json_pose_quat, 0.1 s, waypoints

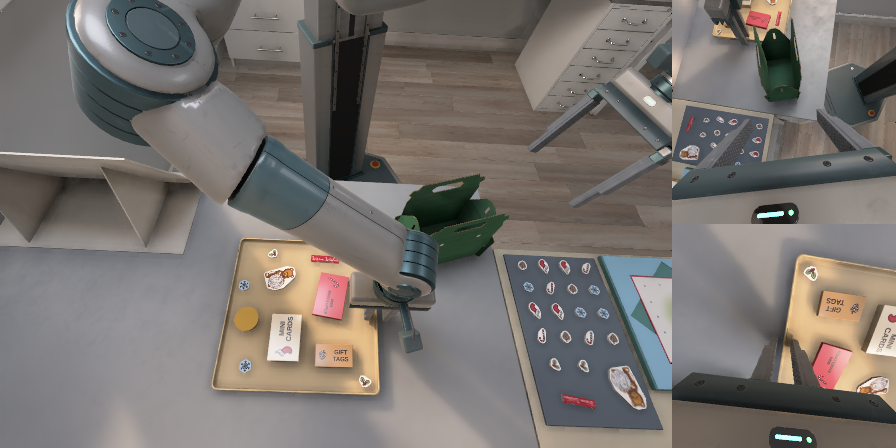R 633 -277 19, 0 0 -100, -45 -89 0, 26. L 575 96 212, -7 -42 -91, -99 17 0, 119. Base. Camera 726 -437 644, -43 24 -87, 42 91 4
{"right": {"position": [0.633, -0.277, 0.019], "rotation": [0.001, 0.973, -0.231, 0.001], "gripper": 0.026}, "left": {"position": [0.575, 0.096, 0.212], "rotation": [0.165, 0.628, -0.747, 0.139], "gripper": 0.119}, "base": [0.000, 0.000, 0.000]}

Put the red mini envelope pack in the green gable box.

{"right": {"position": [0.631, -0.278, 0.034], "rotation": [0.001, 0.973, -0.232, -0.002]}, "left": {"position": [0.575, 0.095, 0.212], "rotation": [0.166, 0.634, -0.742, 0.139]}}
